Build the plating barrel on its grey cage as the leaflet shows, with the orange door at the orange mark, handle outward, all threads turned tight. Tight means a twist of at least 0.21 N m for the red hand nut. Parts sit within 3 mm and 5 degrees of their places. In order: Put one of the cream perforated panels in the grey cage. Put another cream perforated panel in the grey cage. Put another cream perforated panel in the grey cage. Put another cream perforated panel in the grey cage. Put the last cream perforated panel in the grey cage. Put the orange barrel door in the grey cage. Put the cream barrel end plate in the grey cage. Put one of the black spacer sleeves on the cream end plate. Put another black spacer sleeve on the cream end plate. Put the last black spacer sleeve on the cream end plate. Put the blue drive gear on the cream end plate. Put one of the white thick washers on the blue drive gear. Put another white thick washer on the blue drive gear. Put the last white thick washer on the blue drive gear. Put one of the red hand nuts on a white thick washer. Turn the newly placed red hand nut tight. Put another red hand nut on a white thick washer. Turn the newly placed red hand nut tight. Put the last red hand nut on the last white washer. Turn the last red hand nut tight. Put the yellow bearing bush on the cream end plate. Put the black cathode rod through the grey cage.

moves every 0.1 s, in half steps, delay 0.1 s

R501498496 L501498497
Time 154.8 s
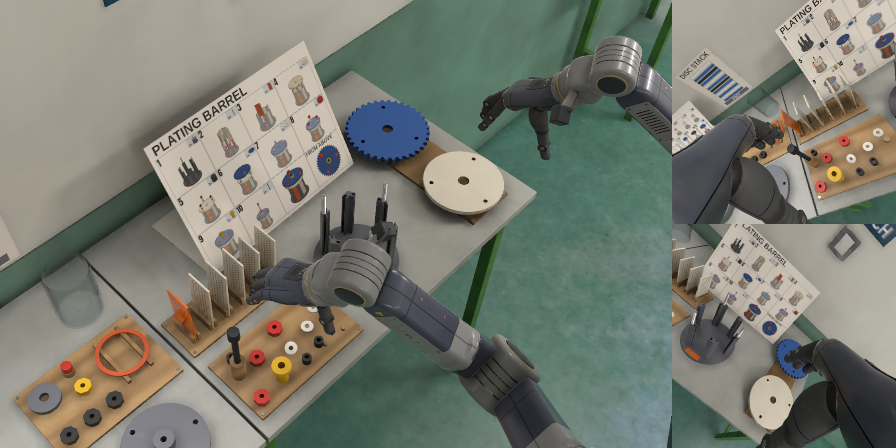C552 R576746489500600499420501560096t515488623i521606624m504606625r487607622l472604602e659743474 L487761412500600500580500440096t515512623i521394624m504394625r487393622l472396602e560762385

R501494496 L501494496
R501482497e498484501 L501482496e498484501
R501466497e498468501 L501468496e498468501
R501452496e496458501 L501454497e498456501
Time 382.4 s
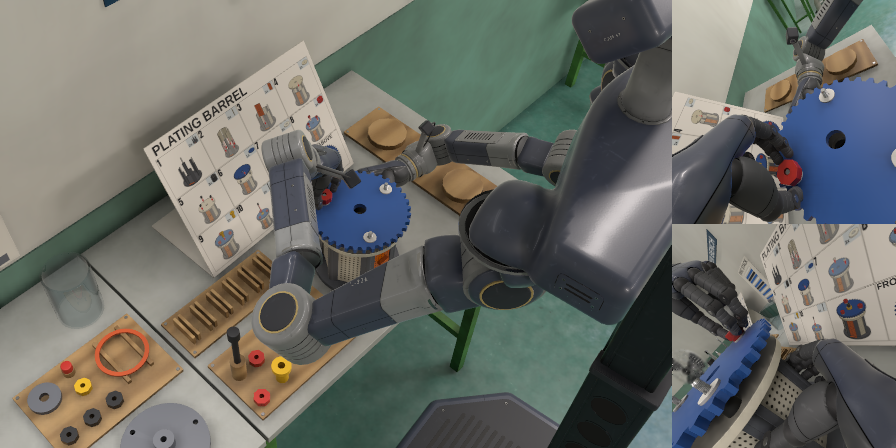C552 R516811500476513404403500525087t515493624i521594626m504594626r488594622l472591608e612776503 L496788491500600499460499409035t515478624i524429626m506428626r490460566l479461560e487741392

L502500499t501486497i499507498m500507498r500500498l500499498
L502500499500504500500t500493498i499505499r500500499l500500499
L502500499500528500500t502483495i499510498m500510497r500500498l500500498
L501500497500552500500t503473491i498515496m500514495r500500497l500500497
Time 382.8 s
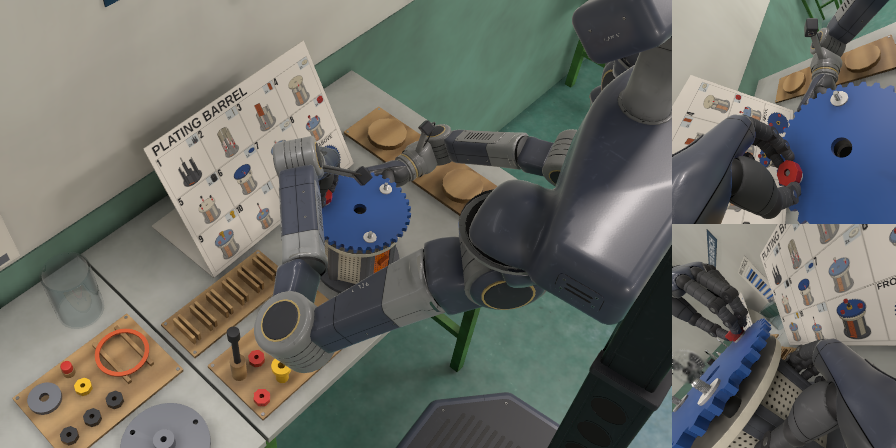C552 R516811500476513404403500525087t515493624i521594626m504594626r488594622l472591608e612776503 L496788492500600500475500403024t515472624i524434625m506433625r490460565l479461558e488742390

Rt501528503 L501500497500568500500t502471489i498515495m500514494l501500497
L502498499500572500500m500513495r500500497
L504498499500576500500t497473489r500500497l501499498
L503500497500580500500t495473490l500499498
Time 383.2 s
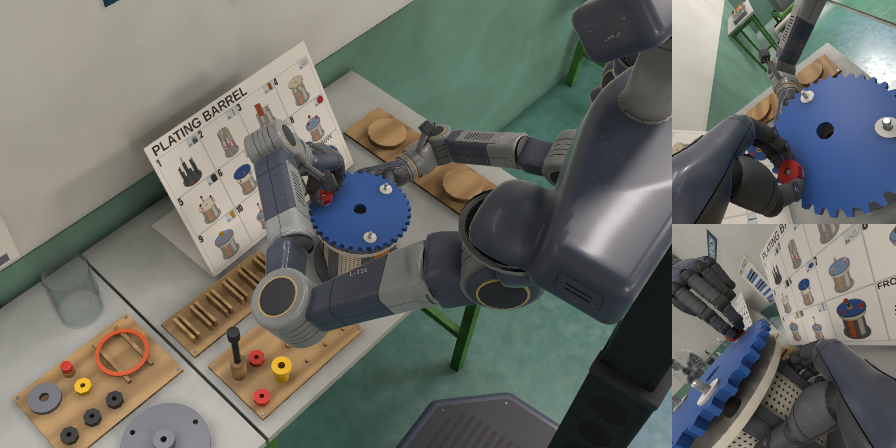C552 R516811500476513404403500524087t515492624i521594626m504594626r488594622l472591608e612776503 L495788492500600500430500429020t521471624i523435625m506436624r490460561l479461555e486740398

L503498497500578500500r500500497l500500498e499468578
L503498497500572500500t494473490r500499497l500500498
L503498497500562500500
L501498497501554502500t491473489m500511496
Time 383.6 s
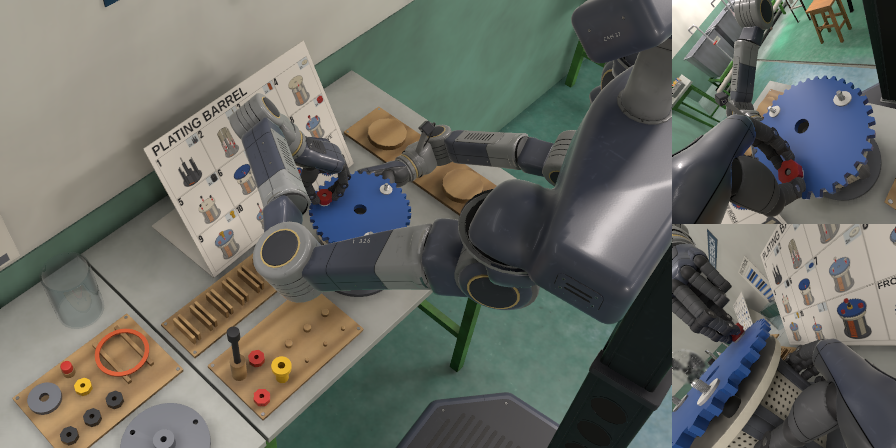C552 R516811500476513404403500524087t515492624i521594626m504594626r488594622l472591608e612776503 L496788492500600500403500476020t523470624i523435625m506436624r491460558l479460553e486734413

L501498497501538502500t490473489r499499499l500499499
hold
Lt488473489r499499499
L501500496500502500500
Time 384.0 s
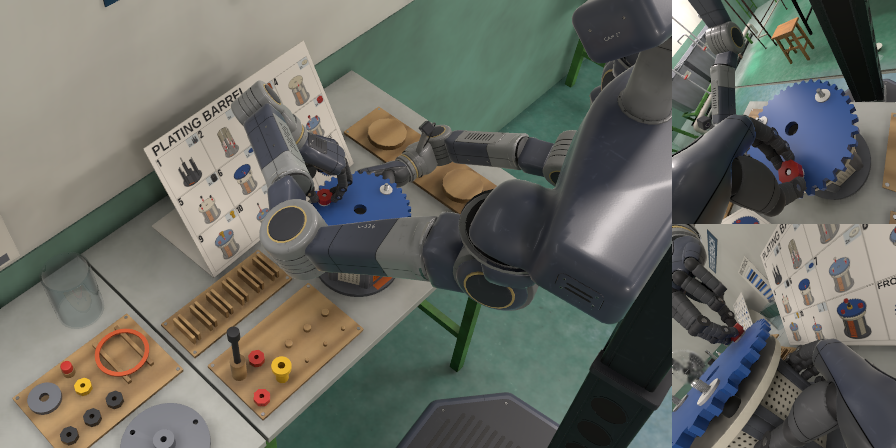C552 R516811500476513404403500525087t515492624i521594626m504594626r488594622l472591608e612776503 L496788492500600500400500497020t523470624i523435625m506437625r490459557l479459552e488731421

Lt486473489r500499499l500499499
Lt489474490m500510496
Lt495488496i500507498m500505498
Lt501500500i500499500m501500500r500501500l500501501
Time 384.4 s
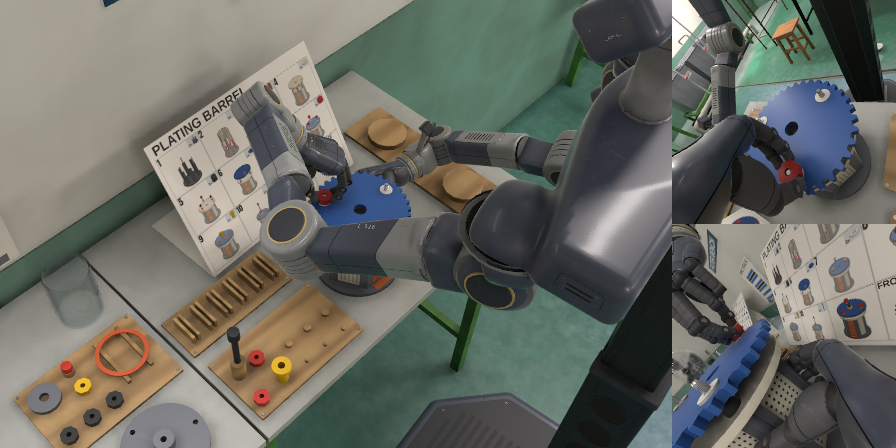C552 R516811500476513404403500525087t515492624i521594626m504594626r488594622l472591608e612776503 L496788492500600500400500497020t523470624i523435625m505437625r490458556l478458551e488732421

Lt500502500i500498500m500498500
Lt499503500i499497500m500497500
Lt499504500i500497500m500496500
Lt496506500i500495500m500494500r500501502l501500502
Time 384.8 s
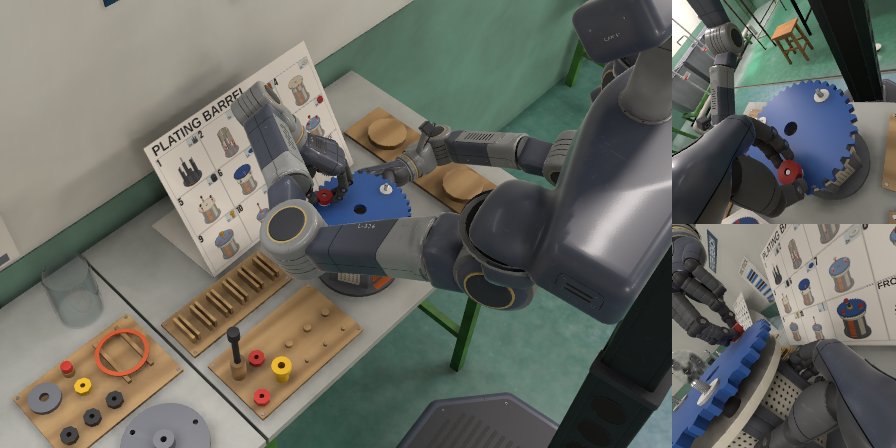C552 R516811500476513404403500525087t515492624i521594626m504594626r488594622l472591608e612776503 L496788492500600500400500498025t524473624i523432625m505434625r490459556l478459552e488731422

Lt495504500i501497500m501494500r500501506l501500503
Lt494502500i500499500m501498500r500500505l501501503
Rr499496500 L502484499t495503500i500498500m501497500r500500503l501503503
L502462499500496500500i500498500r500500502l501502503e492480496
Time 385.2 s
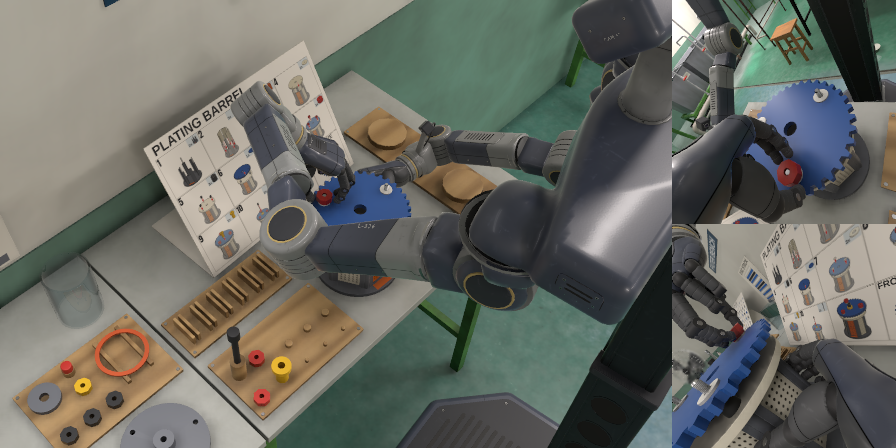C552 R516811500476513404403500525087t515492624i521594626m504594626r488594622l472591608e612776503 L496788491500600500400500498034t519477624i524428625m506428625r490460561l478459554e488731422

L497456484500486500500r500500502
L492464463500474500500r500500502l500500502
Rr500495501 L485484442500466500500t499501500r500500502
L478502427500464500500r500500502l500500502
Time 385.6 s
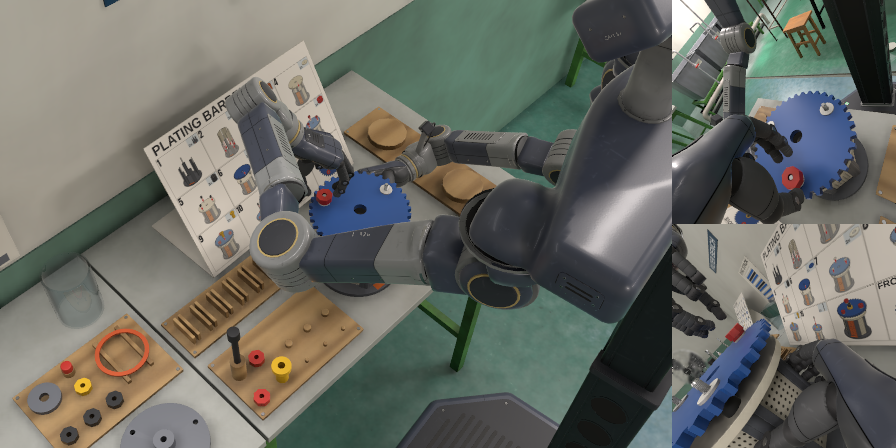C552 R516811500476513404403500524087t515492624i521594626m504594626r487594621l472591608e612775503 L494780487500600500401500484039t516480624i524426625m507426625r490460564l479462558e485730415

L475512420500462500500r500500502e497526396
L475516420500462500500e506524397
L478516421499464498500l500499501e517526399
L478514421499464498500e525526405
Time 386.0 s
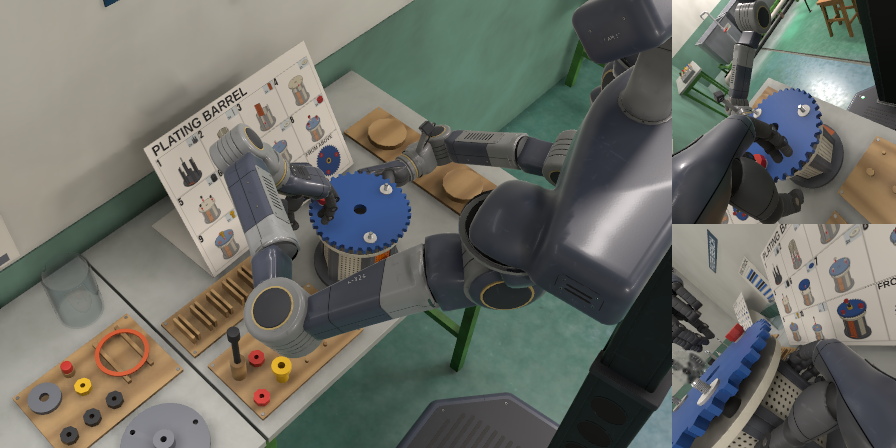C552 R516811500476514404403500525087t515492624i521594626m504594626r487594622l472591608e612775503 L489782472499600500408499460039t515480624i524426625m507426625r490460566l479462559e484735391

L478514421500462500500e532524407
L478514421500462500500e538522411
L478516421500464500500e545522420
L476516422500464500500e549520427
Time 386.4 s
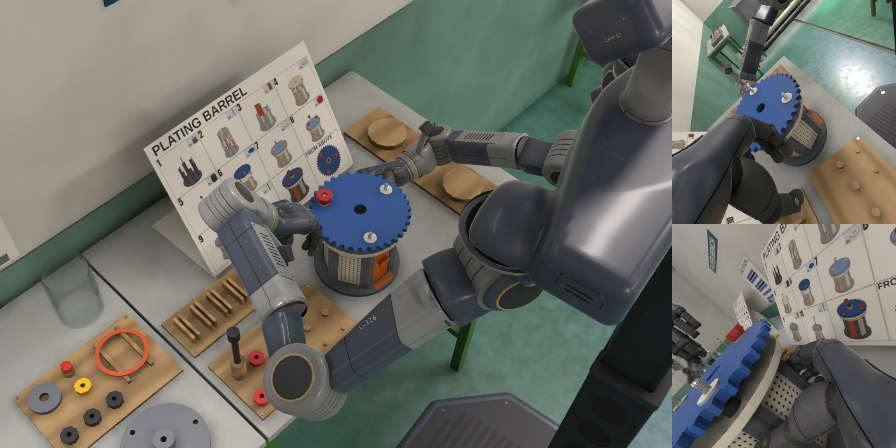C552 R516811500476514404403500525087t515492624i521594626m504594626r487594622l472591608e612776503 L483786452500600500426500433039t515480624i524426625m507426625r490460566l478461560e492741370

Rr501496500 L476514422500464500500e553518432
L478514421498464501500e557516437
L478516421498464501500e559514442
L476516422500462500500e561514450
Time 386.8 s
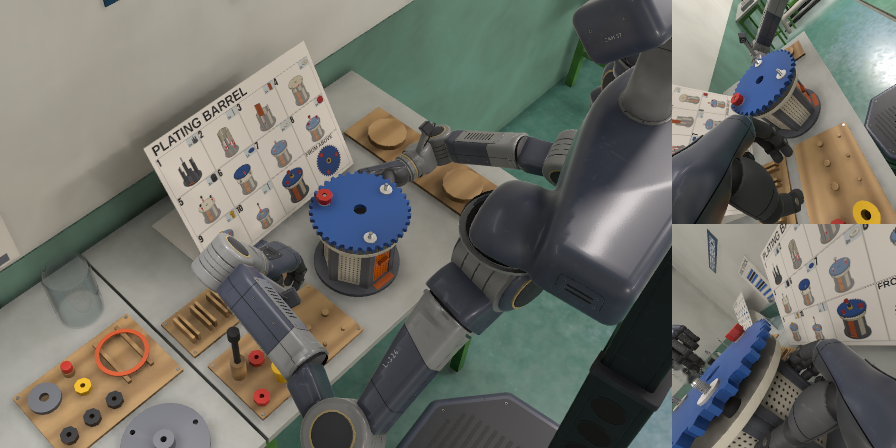C552 R516811500476514404403500525087t515492624i521594626m504594626r487594622l472591608e612775503 L478789435500600500447500415039t515480624i524426625m507426625r490460566l478461560e504745354

L476516422500462500500e561512456
L479516423500464500500
L481524430500464500500
L483534442498462501500
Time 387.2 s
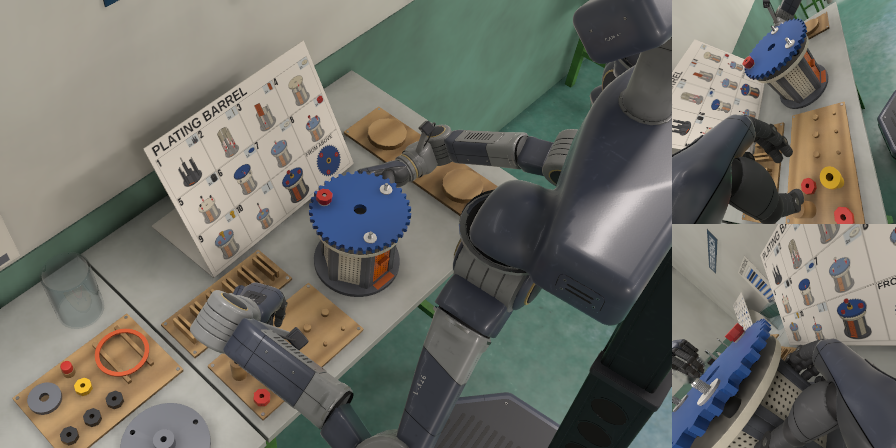C552 R516811500476514404403500525087t515492624i521594626m504594626r487594622l472591608e612775503 L472793418500600501473501404039t515480624i524426625m507426625r490460566l478461560e518749344

L487546456498462501500
L491558467500464500500e548526499
L497568480500466500500
L499576490498466501500
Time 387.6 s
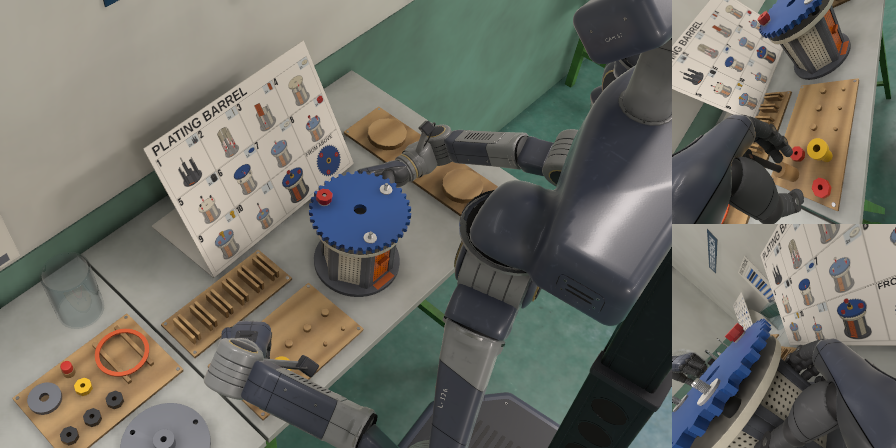C552 R516811500476514404403500525087t515492624i521594626m504594626r487594622l472591608e612775504 L470803409500600501498501400039t515480624i524426625m507426625r490460566l478461560e531754342

L501566497498470501500
L502548499500480500500
L502526499501488502500
hold
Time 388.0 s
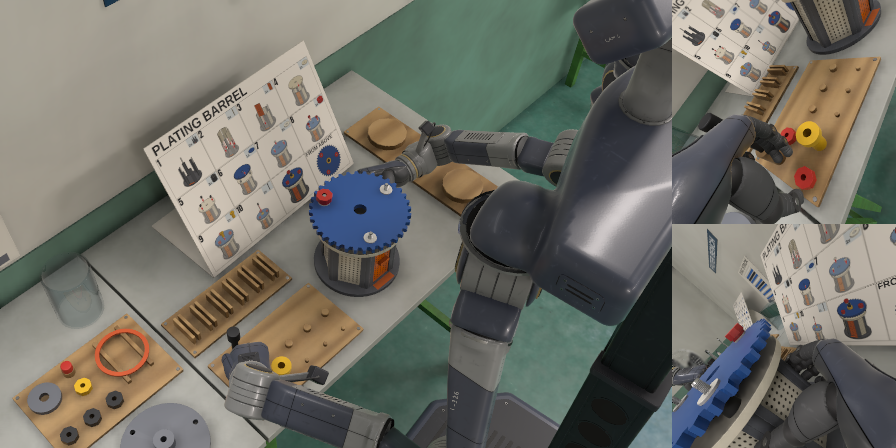C552 R516811500476514404403500525087t515492624i521594626m504594626r487594622l472591608e612775503 L469818408500600500520500402039t515480624i524426625m507426625r490460566l478461560e539761346

hold
L502498499
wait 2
L503498501
L503498503
hold
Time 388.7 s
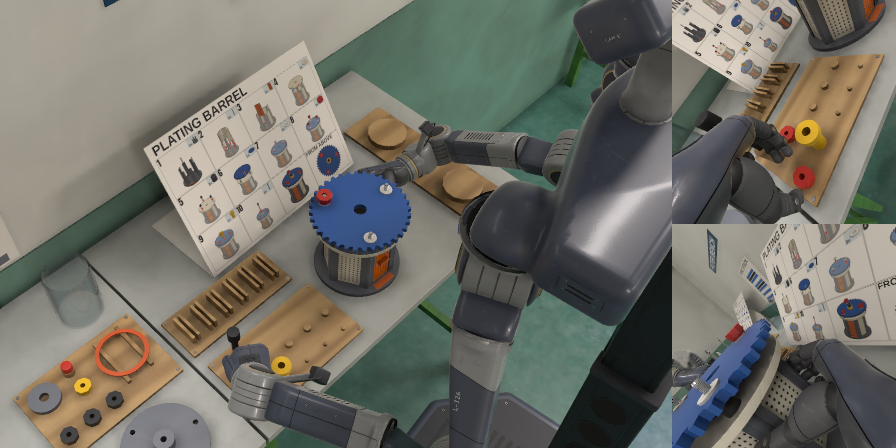C552 R516811500476513404403500525087t515492624i521594626m504594626r487594622l472591608e612775503 L469818408500600500521500402039t515480624i524426625m507426625r490460566l478461560e540762347

hold
L502502499
L502520499
L503538501
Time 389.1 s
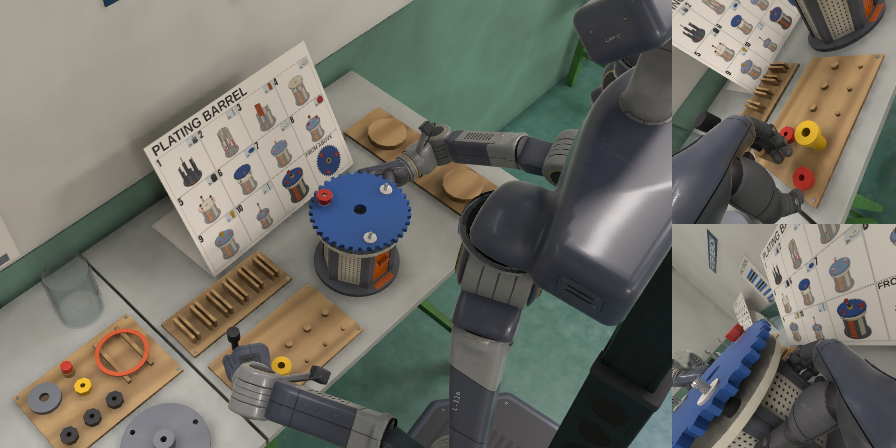C552 R516811500476513404403500525087t515492624i521594626m504594626r487594622l472591608e612775503 L469819408500600500521500402039t515480624i524426625m507426625r490460566l478461560e540762347

L503542501
L502536499t500497500i500504500m500504500e492504507
L502522499t500489500i500512500m500512500e492500503
L502508499500500500500i500512500e495500504
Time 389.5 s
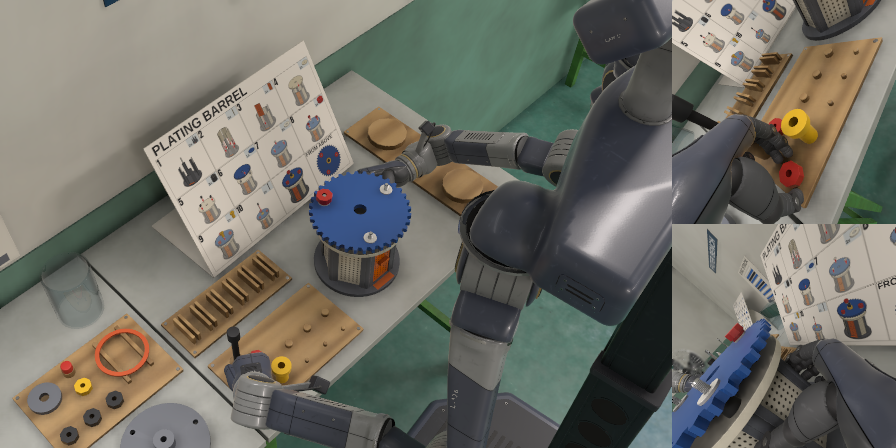C552 R516811500476514404403500525087t515492624i521594626m504594626r487594622l472591608e612775503 L469827409500600500521500402038t515480624i524427625m507427625r490460566l478461560e540763349

L502502499t500490500i500506500m500507500
L502500499t500497499i500503499m499501499
Lt501485495i499508497m499506497r500500498l500500498
Lt503475491i498513495m499511495r500500497l501500497
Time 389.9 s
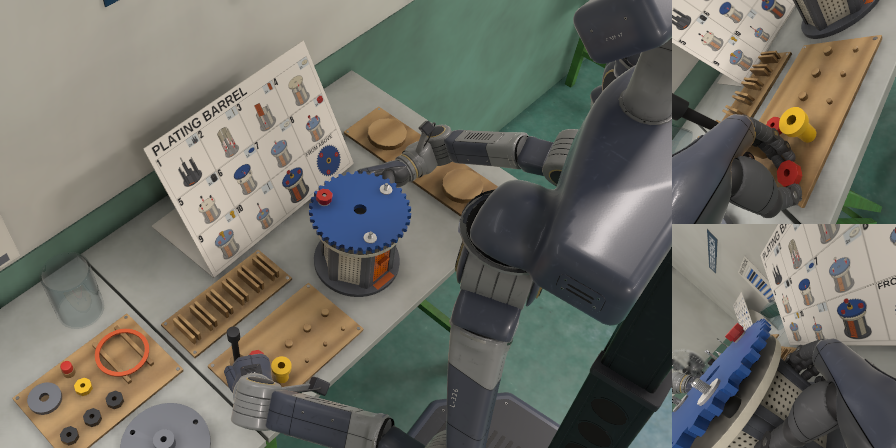C552 R516811500476513404403500525087t515492624i521594626m504594626r487594622l472591608e612775504 L469828409500600500521500402025t515474625i524435626m506435625r490460566l478461560e540763350

L502496499t503472490i497515495m500513495
L502476499t503472490i497516495m500513495r500500497l501499497
L502450499500498500500r500500497
L502424499500494500500l500500498e491470465
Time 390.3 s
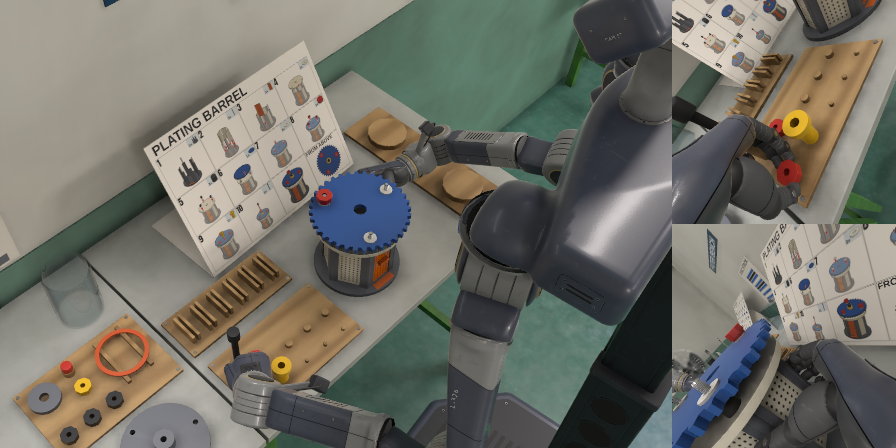C552 R516811500476513404403500525087t515492624i521594626m504594626r487594622l472591608e612775504 L469826409500600500521500402022t515472624i524435625m506436625r490460563l479460557e540763349

L503404503500490500500r500500497l500500498e480446446
L515400520500488500500e477440449
L528408539500488500500t504472490r500499497l500499498e483458468
L542430562500488500500
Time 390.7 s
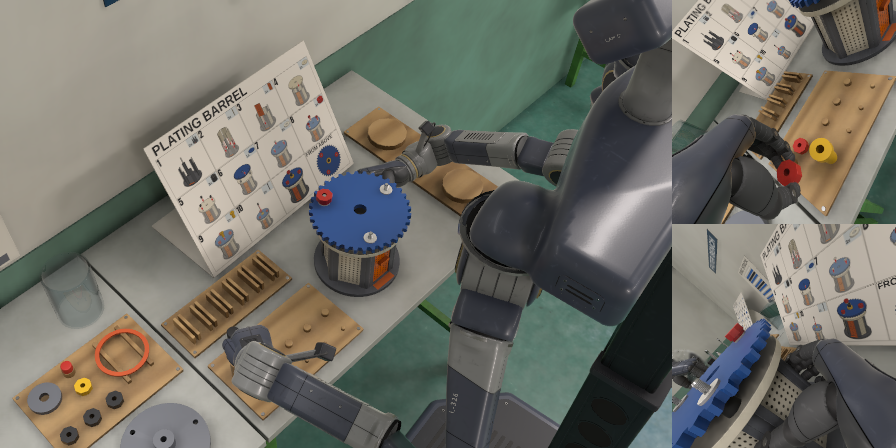C552 R516811500476514404403500525087t515492624i521594626m504594626r487594622l472591608e612775504 L471805412500600500529500404022t515472624i524436626m507436625r490460559l479460554e537754340

L552450580500488500500r500499498l500499498
L557460589502488499500
L557464589502488499500
L559468588500488500500r499499499l500499499
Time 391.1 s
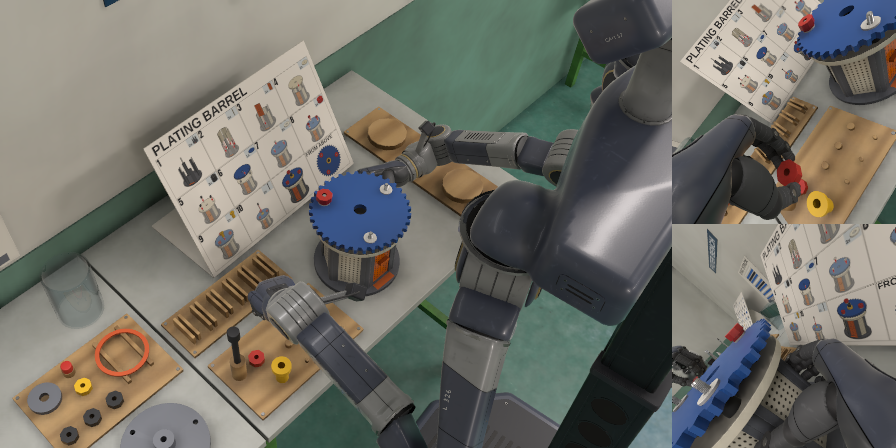C552 R516811500476513404403500524087t515492624i521594626m504594626r487594622l472591608e612775504 L482794429500600500537500407022t515472624i524436626m507436625r490459557l478459552e534754341

L559468588500488500500
L557466590500488500500
L557466590500488500500
L559466588502488499500
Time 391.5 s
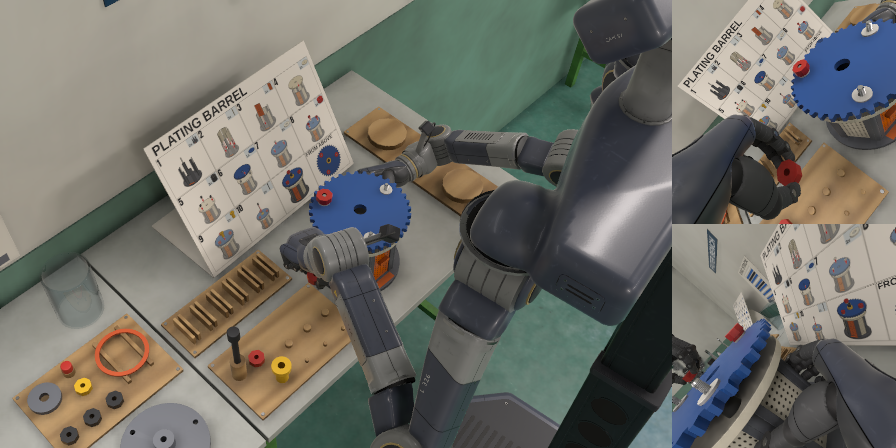C552 R516811500476514404403500525087t515492624i521594626m504594626r487594622l472591608e612775503 L492788446500600500544500410022t515472624i524436626m507436625r490458556l478458551e527762353

L558466586502488499500
L556470585500490500500e447512606
L553472584500490500500e423484604
L553470584500490500500e421470611
